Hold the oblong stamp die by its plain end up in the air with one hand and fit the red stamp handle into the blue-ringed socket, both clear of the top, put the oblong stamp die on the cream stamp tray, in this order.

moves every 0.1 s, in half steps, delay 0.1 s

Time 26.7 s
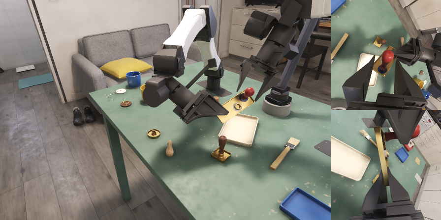C531 R541575378575547454495434425008 L550559382444580479420454539050

R509490505488496496500 L503500510506502495500
R514492508479492494500 L506504522513504487500
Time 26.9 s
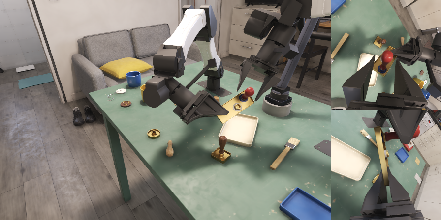C531 R541576379575546453497432427008 L550559383445581481420455539050

R514492511470488497500 L511508531520504477500
R517488513464486498500 L513510535524504473500
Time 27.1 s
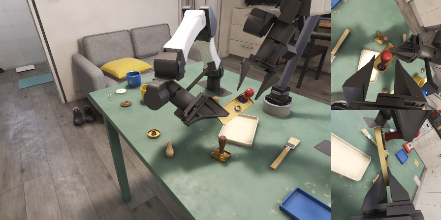C531 R542578380577543453500426433008 L551560386450586488418458538050

R516486515461486498500 L516510535525502471500
R521486516460486497500 L516510538528500471500
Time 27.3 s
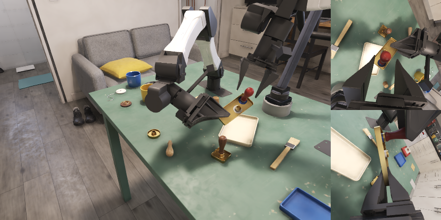C531 R543578381579538452504419442008 L553561389459591496414462535050

R521486516460484497500 L518508539529498472500
R521484516461484498500 L518506539528498474500
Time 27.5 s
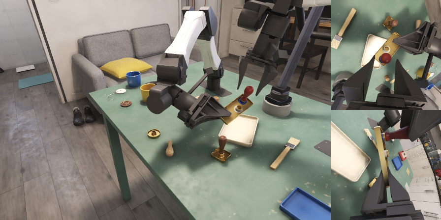C531 R545579383581532452507412453008 L554561394467594506411467531050

R519482515461486498500 L518504536527498475500
R519484515468488496500 L516504532524496478500
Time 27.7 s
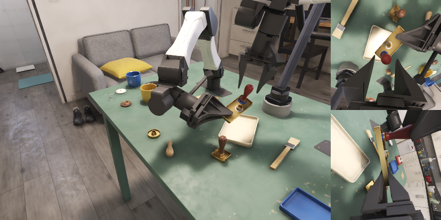C531 R547579384583528452511407466008 L556562397475596515408472528050

R516484512476490495500 L513502525519496485500
R512480507484494495500 L508502516513498490500
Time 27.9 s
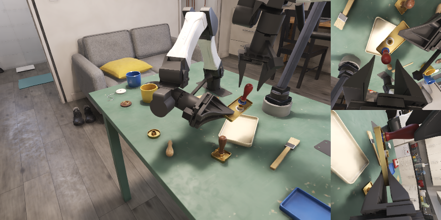C531 R548579386585524453513404475008 L557562401481595523406475525050

hold
L502500501
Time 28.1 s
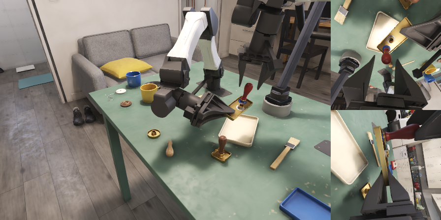C531 R548579386585523453513404477008 L557562401482595524406476524050

hold
hold
L498508499
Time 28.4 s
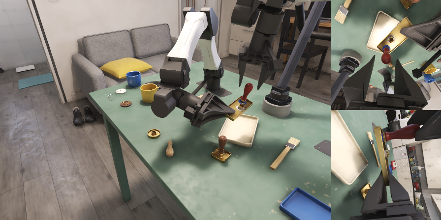C531 R548579386585523453513404477008 L557562401482595524406476524050

L499514502
L499518502
